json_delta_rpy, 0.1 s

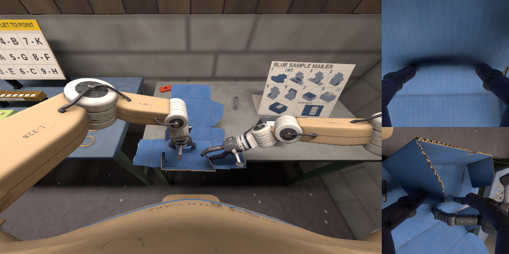R 310 -74 883, -7 79 -61, -8 61 79, 47, tips 0 -33 146, 0 31 146. L 382 37 819, 18 -1 -98, 3 100 -1, 73, tips 0 45 146, 0 -44 147. Base. Head 0 54. Camera 89 -2 1412, 58 0 -81, 0 -100 0

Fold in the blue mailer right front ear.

{"right": {"position": {"x": -7.8, "y": 9.8, "z": -4.6}, "rotation": {"roll": 0.2, "pitch": 0.3, "yaw": 1.3}, "grip": 0.37}}
